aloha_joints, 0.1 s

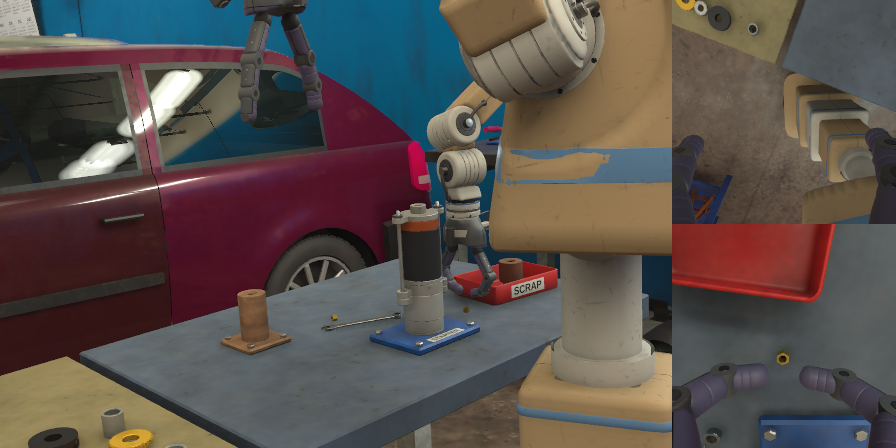R joints 88 54 -125 113 -55 -15 -10, 294 -358 30, 0 0 -100, -90 43 0, 22, tips 0 -19 130, 0 19 130. L joints 159 28 -122 115 -71 54 -101, 301 239 426, 0 0 -100, 0 -100 0, 126, tips 0 75 146, 0 -74 147. Torso joints 562. Base. Camera -159 1047 470, 44 -88 -19, -90 -43 -7
[2.769, 0.496, -2.138, 2.010, -1.238, 0.945, -1.771, 1.00, 0.000, 0.075, 0.146, 0.000, -0.074, 0.147, 1.532, 0.940, -2.184, 1.966, -0.963, -0.269, -0.171, 0.17, 0.000, -0.019, 0.130, 0.000, 0.019, 0.130, 0.562, 0.000, 0.000, 0.000]

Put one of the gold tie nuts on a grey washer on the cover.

[2.769, 0.496, -2.138, 2.010, -1.238, 0.945, -1.771, 1.00, 0.000, 0.075, 0.146, 0.000, -0.074, 0.147, 1.521, 0.935, -2.185, 1.955, -0.953, -0.272, -0.178, 0.17, 0.000, -0.020, 0.130, 0.000, 0.019, 0.130, 0.562, 0.000, 0.000, 0.000]
